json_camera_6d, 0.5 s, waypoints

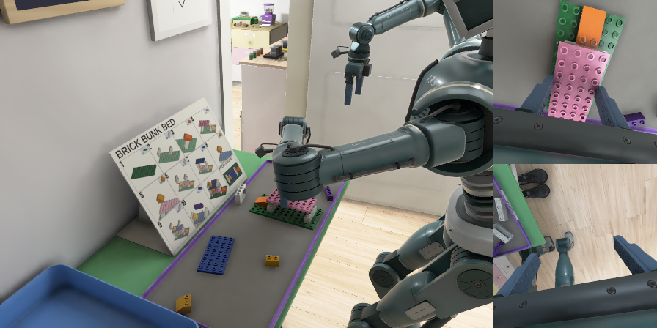R 367 -234 1319, 1 87 49, 50 -43 75, 110. L 120 91 1081, 0 87 49, 45 -44 78, 62. Base. Camera 675, -1 -87 -49
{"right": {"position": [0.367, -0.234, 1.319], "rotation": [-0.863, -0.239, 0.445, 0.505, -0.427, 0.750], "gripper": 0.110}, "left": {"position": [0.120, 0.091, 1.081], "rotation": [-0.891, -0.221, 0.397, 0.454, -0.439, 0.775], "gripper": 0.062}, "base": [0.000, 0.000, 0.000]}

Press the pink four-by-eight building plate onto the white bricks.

{"right": {"position": [0.367, -0.233, 1.319], "rotation": [-0.863, -0.239, 0.445, 0.505, -0.426, 0.750], "gripper": 0.110}, "left": {"position": [0.123, 0.097, 1.090], "rotation": [-0.890, -0.222, 0.397, 0.455, -0.442, 0.773], "gripper": 0.052}, "base": [0.000, 0.000, 0.000]}
